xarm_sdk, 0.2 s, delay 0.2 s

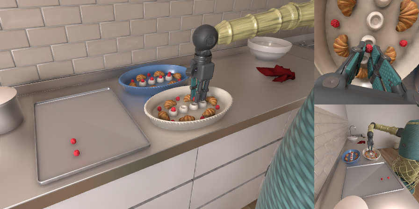R 598 -212 61, 0 -1 -100, 99 -16 0, 16. Base. Camera 107 366 475, 68 -51 -53, -60 -80 1
arm.set_servo_cartesian([598.4, -211.8, 60.8, 180.0, 0.8, 80.5])
arm.set_gripper_position(122)
base.move(0.0, 0.0, 0.0)

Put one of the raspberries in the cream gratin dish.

arm.set_servo_cartesian([598.5, -210.9, 44.8, 180.1, 0.8, 80.5])
arm.set_gripper_position(168)
base.move(0.1, 0.0, 0.0)
